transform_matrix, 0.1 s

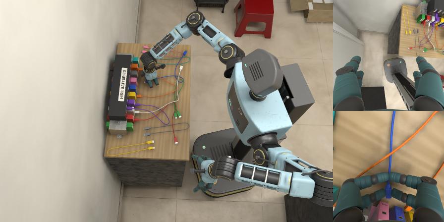R 427 -418 813, 0 0 -100, -18 98 0, 0, tips 19 -6 109, 19 7 108, -19 12 108, -19 -12 108. L 344 227 1154, 29 -21 -93, -21 -97 15, 112, tips 19 66 131, 19 -66 131, -19 -66 131, -19 66 131. Base. Camera 522 477 2435, -8 -39 -92, -97 22 -1
right matrix: -0.984 -0.177 0.001 0.427 -0.177 0.984 0.002 -0.418 -0.001 0.002 -1.000 0.813; gripper: 0.000; thumb: 0.019 -0.006 0.109; index: 0.019 0.007 0.108; middle: -0.019 0.012 0.108; ring: -0.019 -0.012 0.108
left matrix: 0.933 -0.211 0.292 0.344 -0.153 -0.966 -0.210 0.227 0.326 0.152 -0.933 1.154; gripper: 0.112; thumb: 0.019 0.066 0.131; index: 0.019 -0.066 0.131; middle: -0.019 -0.066 0.131; ring: -0.019 0.066 0.131
base: 0.000 0.000 0.000

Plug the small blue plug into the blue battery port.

right matrix: -0.984 -0.177 -0.001 0.428 -0.177 0.984 0.003 -0.418 0.000 0.003 -1.000 0.817; thumb: 0.019 -0.001 0.105; index: 0.019 -0.002 0.102; middle: -0.019 0.004 0.103; ring: -0.019 -0.004 0.103
left matrix: 0.933 -0.211 0.291 0.344 -0.153 -0.965 -0.211 0.227 0.326 0.152 -0.933 1.154
base: 0.000 0.000 0.001
